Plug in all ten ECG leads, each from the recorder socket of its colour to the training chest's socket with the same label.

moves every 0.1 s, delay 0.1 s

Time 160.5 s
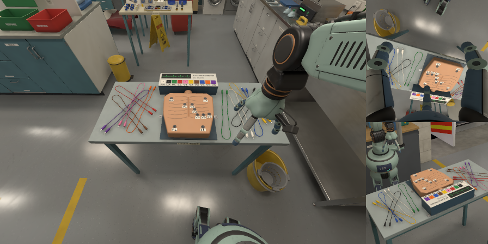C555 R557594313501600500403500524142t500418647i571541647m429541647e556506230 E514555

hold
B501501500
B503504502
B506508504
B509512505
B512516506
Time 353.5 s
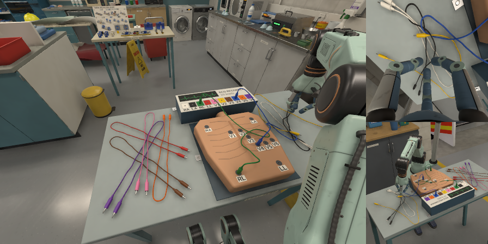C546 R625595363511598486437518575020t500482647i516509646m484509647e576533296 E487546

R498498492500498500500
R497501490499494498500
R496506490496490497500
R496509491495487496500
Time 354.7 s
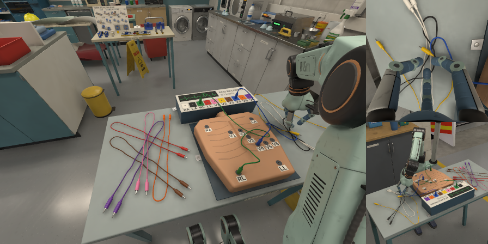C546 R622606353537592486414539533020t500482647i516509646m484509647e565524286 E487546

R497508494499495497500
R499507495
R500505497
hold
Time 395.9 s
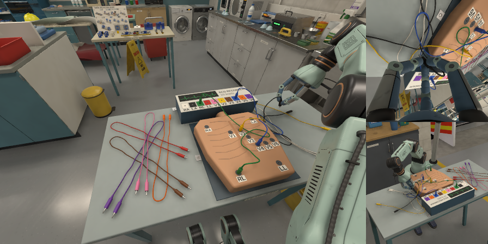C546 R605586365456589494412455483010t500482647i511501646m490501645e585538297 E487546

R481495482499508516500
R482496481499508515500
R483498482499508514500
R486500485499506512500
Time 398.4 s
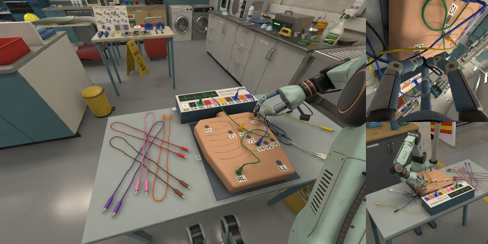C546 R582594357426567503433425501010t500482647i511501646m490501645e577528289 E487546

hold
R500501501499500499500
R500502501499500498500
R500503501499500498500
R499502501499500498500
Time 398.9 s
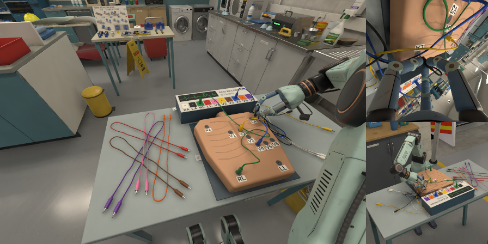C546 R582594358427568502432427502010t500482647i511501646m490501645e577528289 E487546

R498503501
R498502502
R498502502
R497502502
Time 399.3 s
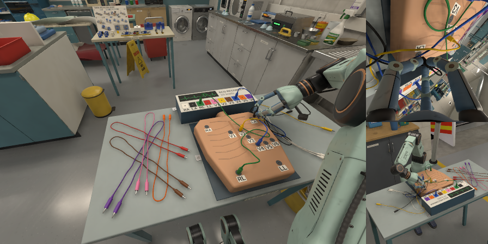C546 R581595358428569502431428503010t500482647i511501646m490501645e577528290 E487546

R497503501
R498503501
R499503501
R500503500
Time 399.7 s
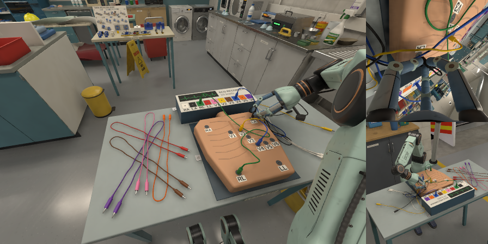C546 R580597359428569502431428502010t500482647i511501646m490501645e576529290 E487546

R501504499
R501505499
R501505500
R500505500
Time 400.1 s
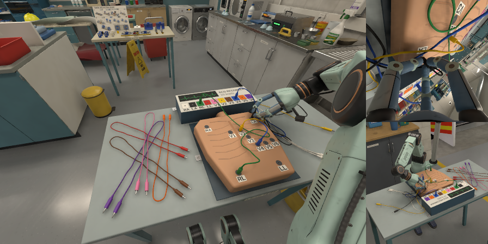C546 R580598359428569502431428502010t500482647i511501646m490502646e577529291 E487546

hold
R500502500
R500502501
hold
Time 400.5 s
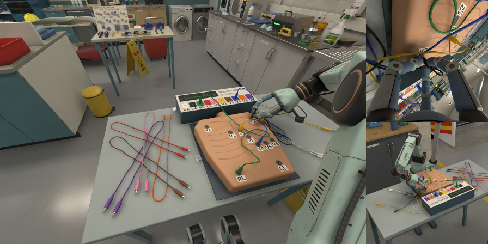C546 R580599359428569502431428502010t500482647i511502646m490502646e577529291 E487546

hold
R500502500
hold
hold
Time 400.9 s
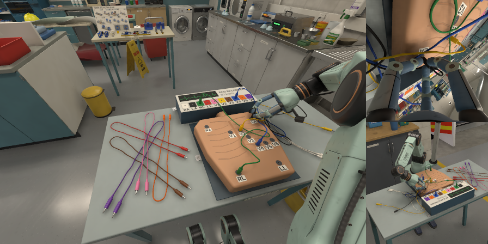C546 R580599359428569502431428502010t500482647i511502646m490503646e577529291 E487546

Rt500498500i503506500m497506500
R499501500500500498500i508510501m491509501
R498500500500500494500i508510500m490510501
R498497500500499489500m492506501
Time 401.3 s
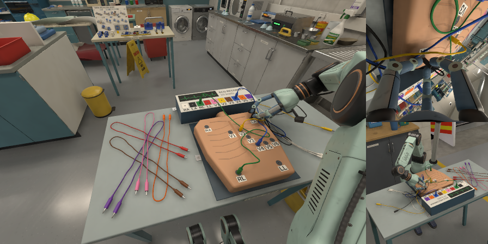C546 R580599359429570502430429503020t500481647i515509646m485509646e577529290 E487546

R497496500499499484500i501501500m498501500
R496495500499500482500i499498500m502498500
R496495500500500481500
R496496500500500481500
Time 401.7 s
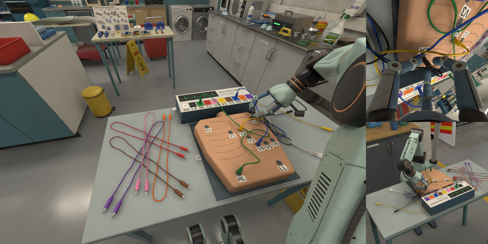C546 R579598359447585501415447502026t500480647i518511646m482511647e570524286 E487546

R496496501499500481500
R496495500499500481500
R496495500499500481500
R496496500500500482500
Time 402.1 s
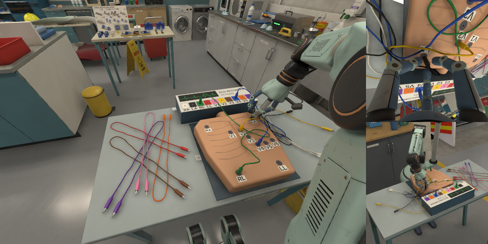C546 R579596359473596500404473503024t500480647i518510646m483510647e562520281 E487546

R496497500500500484500
R497497500500500486500
R498498500499500490500
R499499500499500494500
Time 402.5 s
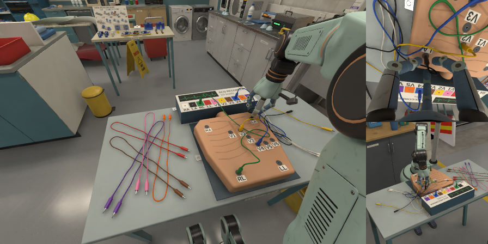C546 R578595359496600500400496503024t500480647i518510646m483510647e557517277 E487546

R499500500500500497500
hold
hold
hold
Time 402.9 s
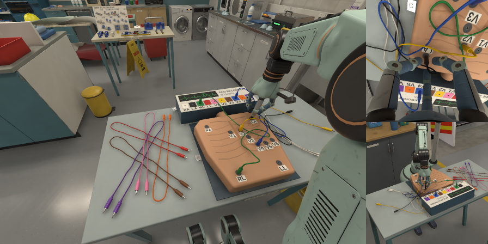C546 R578595359500600500400500503024t500480647i518510646m483510647e556517276 E487546

R500500501t500505500i497498500m504497500
R499500502
Rt500505500i497498500m504497500
Rt500505500i496498500m505497500
Rt500505500m505497500
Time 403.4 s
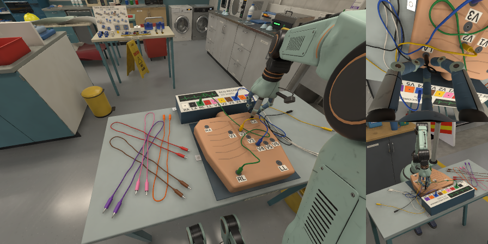C546 R577595359500600500400500503015t500486647i515508646m487507647e556517276 E487546

Rt500505500i496498500m505497500
R501500500t500505500i496498501m505497500
R502501500t500500499m505497500
R503501500t500499500i496497500m505497500
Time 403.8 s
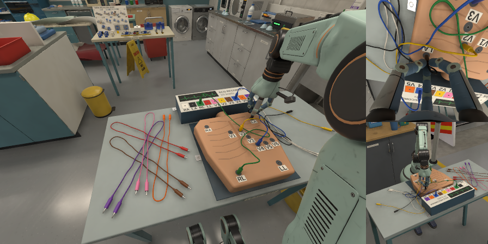C546 R578595359500600500400500503005t500491647i511507647m492504647e556517277 E487546

R503501500t500507497i492495495m508496495
Rt500514493i485491489m515492488
R501502500t500519490i478488484m521489483
R500504500t500518490
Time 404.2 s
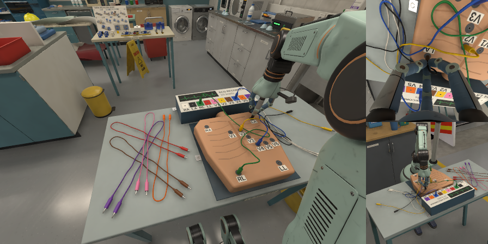C546 R579595359500600500400500503001t500492646i510506646m495503646e556517277 E487546

R500507500
R500511500
R500513500
R500511499
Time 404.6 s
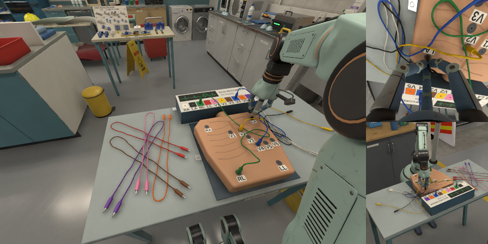C546 R579596360500600500400500503000t500493646i509506646m495502645e556518277 E487546

R500513499
hold
R500513500t500514492i483489489m517491489
Rt500510495i488492493m512494493
Rt500505498i493495497m506497497
hold
R500508499
R499504500
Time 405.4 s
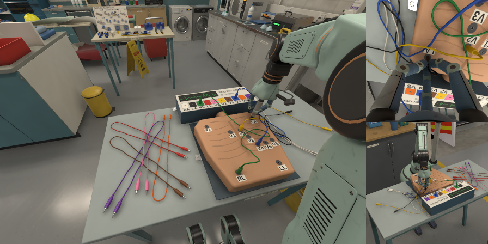C546 R579597360500600501400500503001t500493646i509506646m494503645e556518277 E487546

R499501500
R499499500t500507497i491494496m509496496
R499499500t500508496i490493495m510495495
Rt500509495i489493493m511494493
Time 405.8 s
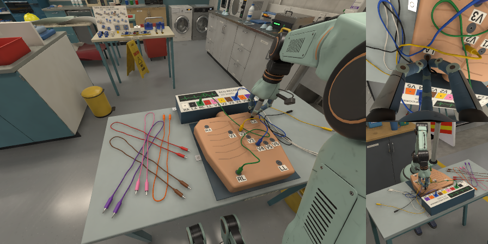C546 R578596359500600500400500503001t500492647i510506647m494503646e556518277 E487546

Rt500510495i488492493m512494493
Rt500511494i487492492m513493492
hold
Rt500505496i492495494m506497495
Rt500493499i502501498m494504499
Rt500486500i509505500m486509500
R500499500t500485501i511506501m485509501
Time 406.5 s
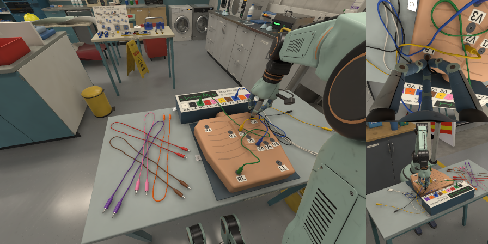C546 R578596359500600500400500503003t500491646i510506646m494503645e556518277 E487546

Rt500490501m489507502
Rt500497500i504502500m496503501
Ri501500500
hold
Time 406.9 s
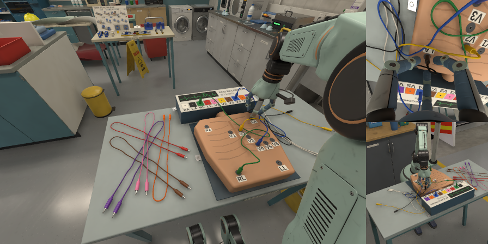C546 R578596359500600500400500503031t500477646i520512647m480512647e556518277 E487546

hold
R500500500500499500500
R500498500500497500500
R500497500500494500500
R500495500500490500500
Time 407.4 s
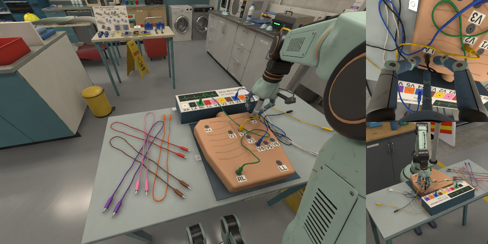C546 R578595359500600500400500500030t500477646i520511647m480512647e556518277 E487546

R500493500500487500500
R501493500500485500500
R501493500500485500500
R501492500500485500500
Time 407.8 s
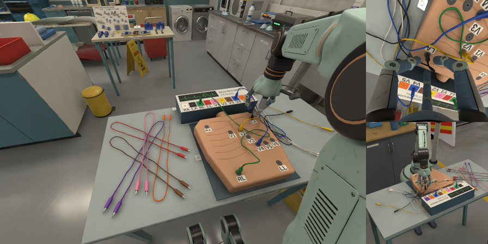C546 R578593359500600500402500479030t500477646i520511647m480512647e556517277 E487546

R502492500500485500500
R502493501500484500500
R502493501500485500500
R502494500500487500500
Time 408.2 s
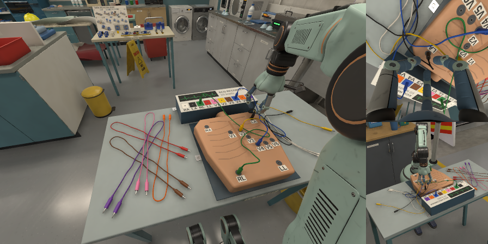C546 R579589360500600500410500457030t500477646i520511647m480512647e556517276 E487546

R502495500500489500500
hold
R501499500500498500500
R500500500
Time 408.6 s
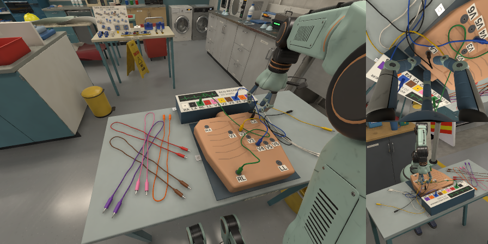C546 R580587360500600500416500446030t500477646i520511647m480512647e557517276 E487546

hold
R500498500t500504500i496498500m504497500
R500488500
R499477500t500502500i498499500m502499500
R498471500t500505498i493496497m507496497
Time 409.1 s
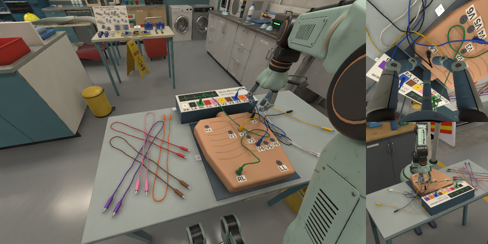C546 R580585360500600500416500446025t500480646i518510647m483510647e557517276 E487546

R498469500t500501500i499499500m501499500
R497476500t500506498i492495496m508495496
R497484499t500511495i486492492m514492492
R498492499t500501500i498499500m502499500
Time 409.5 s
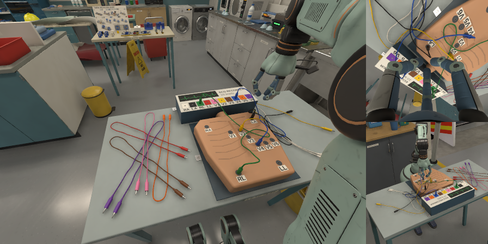C546 R579573359500600500416500446016t500483645i514508645m487507645e557517276 E487546

Rt500495503i507504504m493504504
hold
hold
R500498500
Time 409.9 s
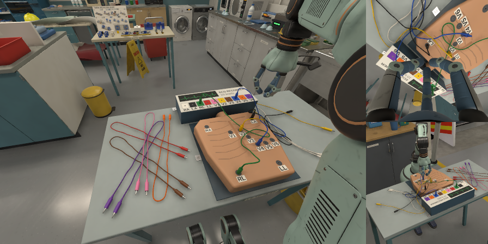C546 R578571359500600500416500446016t500483646i513507646m487507646e557517276 E487546

R500491500e501492499
R500483499e502483498
R500477499e503478498
R500474500e503478500
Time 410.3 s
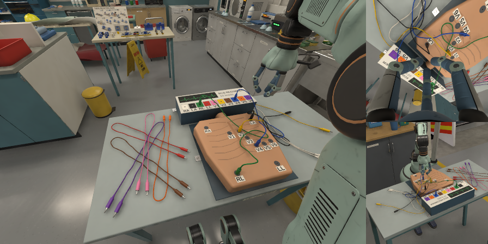C546 R578570360500600500416500446019t500482647i515508646m485508646e557517277 E487546

R500476501e503479500
R500478501e502480500
R500481501e502480500
R500481501e502480500
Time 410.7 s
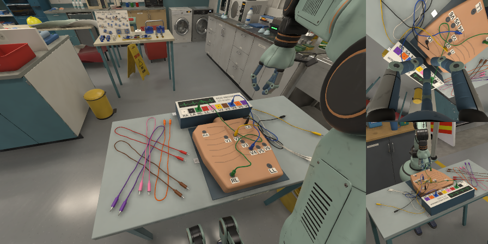C546 R577569363500600500416500446019t500482647i515508646m485508646e557518279 E487546

R500480501e501479500
R500481500e501479499
R500487500e500480499
hold
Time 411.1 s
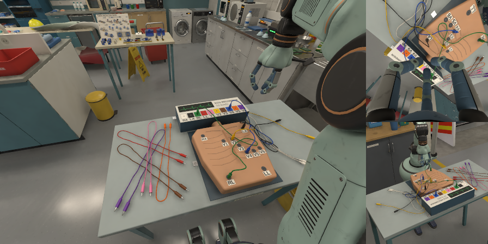C546 R577570365500600500416500446019t500482647i515508646m485508646e557518281 E487546

hold
hold
R500498500
hold
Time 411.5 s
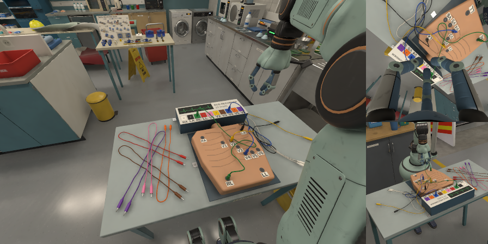C546 R577572365500600500416500446019t500482647i515508646m485508646e557518281 E487546

hold
B500496500
B500488501
B500481501
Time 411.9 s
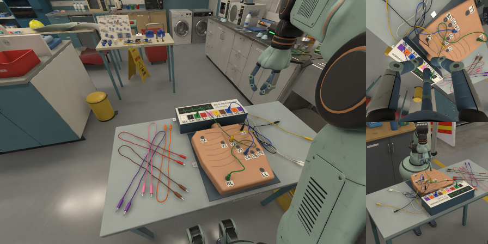C546 R577572365500600500416500446019t500482647i515508646m485508646e558518281 E487546

B501478502
R501500500 B501482501
B500491501
hold
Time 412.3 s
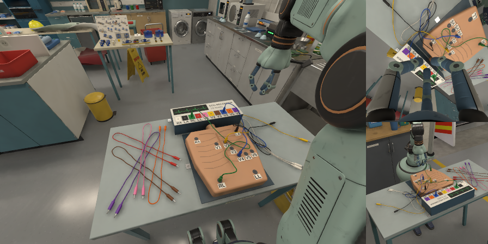C546 R577572365500600500416500446019t500482647i515508646m485508646e557518281 E487546

hold
hold
hold
hold
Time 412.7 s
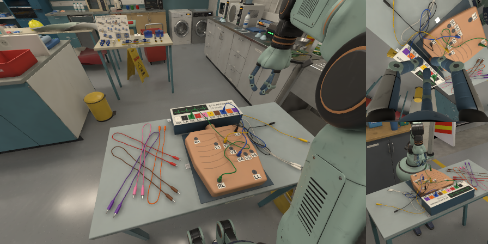C546 R577572365500600500416500446019t500482647i515508646m485508646e557518281 E487546

hold
R507501500500501500500
R515504501501502499500
R521510501502506497500
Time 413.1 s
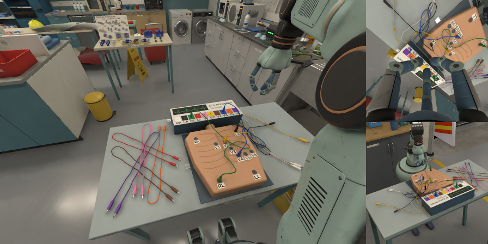C546 R578572365500600500416500447019t500482647i515509646m485508646e558518281 E487546

R525515500503511494500
R527519500503514492500
R529522500504515491500
R530523501504516491500
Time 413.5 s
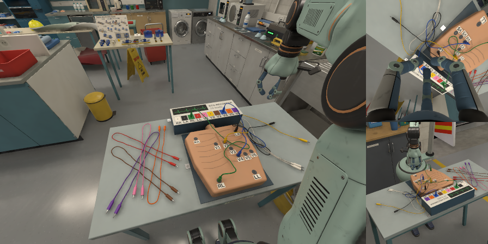C546 R589578366508600503409508459019t500482647i515509646m485508646e559518281 E487546

R530524501503516490500
R529524501502516490500
R529524501501516490500
R529524501501515490500
